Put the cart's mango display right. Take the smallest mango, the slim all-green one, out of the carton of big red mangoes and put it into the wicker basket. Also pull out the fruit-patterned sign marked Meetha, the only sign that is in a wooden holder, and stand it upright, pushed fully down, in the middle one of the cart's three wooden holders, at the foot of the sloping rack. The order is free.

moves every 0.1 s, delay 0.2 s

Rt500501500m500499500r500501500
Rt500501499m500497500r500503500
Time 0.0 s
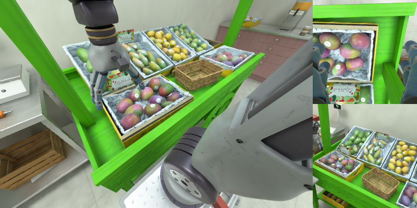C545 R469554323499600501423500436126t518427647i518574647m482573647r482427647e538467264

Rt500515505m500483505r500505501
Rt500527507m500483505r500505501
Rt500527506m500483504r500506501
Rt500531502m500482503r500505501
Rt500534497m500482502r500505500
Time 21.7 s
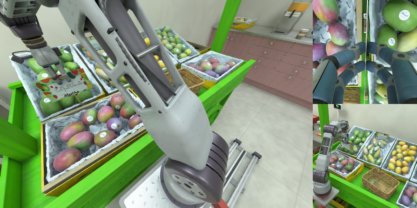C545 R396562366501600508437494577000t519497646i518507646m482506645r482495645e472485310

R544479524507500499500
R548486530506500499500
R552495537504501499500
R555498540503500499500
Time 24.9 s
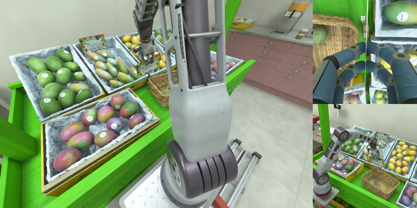C545 R486577431504596529437480575000t519497646i518508646m482506645r482495645e508481330

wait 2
R500500499r500527483
R500501498
hold
R500501498
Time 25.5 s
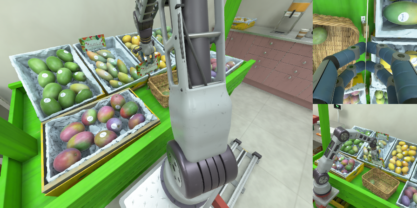C545 R486577430504596529437479575000t519497646i518508646m482506645r482495645e508481330

R500500498
R500501499
R500500506496499501500
R501499513492500501500
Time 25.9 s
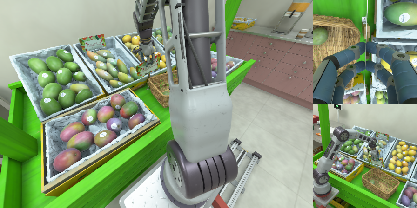C545 R486578430504596529437479575000t519497646i518508646m482506645r482495645e508480329

R502499521489500501500
R502498524487500502500
R503499526487500502500
R503500524488500502500
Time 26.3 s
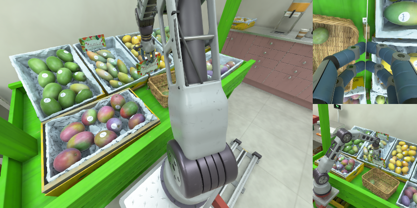C545 R487577437502599514437490577000t519497646i518508646m482506645r482495645e508487340

R502501520490500501500
R502503515492500501500
R501502508i500469480m500473483r500527484
hold
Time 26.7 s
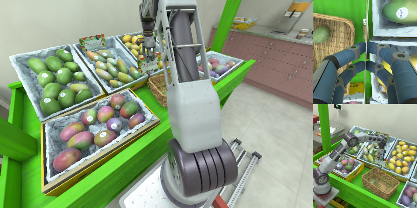C545 R488577444500600501437499578000t519497646i518508646m482506645r482495645e507499353

hold
hold
R500508500
R500517500
R500524500
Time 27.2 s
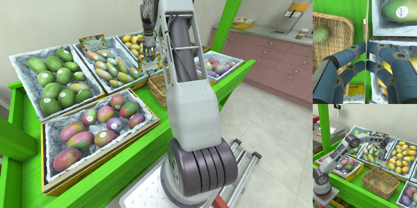C545 R488578445500600501437499578000t519497646i518507646m482506645r482495645e507500354

R500523500
R500521499
R500517499
R500511500
